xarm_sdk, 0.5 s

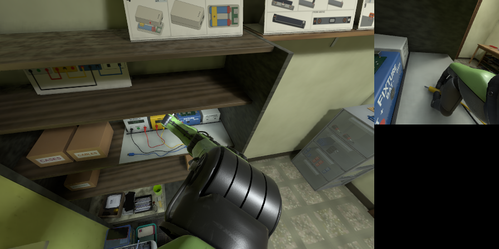R 331 -620 950, 2 -38 -92, -99 -14 4, 1, tips 17 35 106, 19 56 108, 7 45 63, -11 43 56. Base. Head -63 45. Camera 87 -72 1649, 33 -63 -71, -89 -46 0
arm.set_servo_cartesian([331.0, -620.3, 950.1, 177.7, -22.3, -80.9])
arm.set_gripper_position(6)
arm.move_thumb(17.4, 34.6, 105.9)
arm.move_index(18.8, 56.0, 107.8)
arm.move_middle(6.7, 44.6, 62.6)
arm.move_ring(-10.6, 43.1, 55.9)
base.move(0.0, 0.0, 0.0)
head.move(-62.6, 45.1)

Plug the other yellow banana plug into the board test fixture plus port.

arm.set_servo_cartesian([332.0, -620.7, 974.3, 175.8, -22.3, -80.2])
arm.set_gripper_position(5)
arm.move_thumb(18.5, 37.6, 104.9)
arm.move_index(19.5, 51.8, 106.3)
arm.move_middle(6.7, 44.2, 62.9)
arm.move_ring(-10.5, 43.2, 55.9)
head.move(-62.5, 45.1)
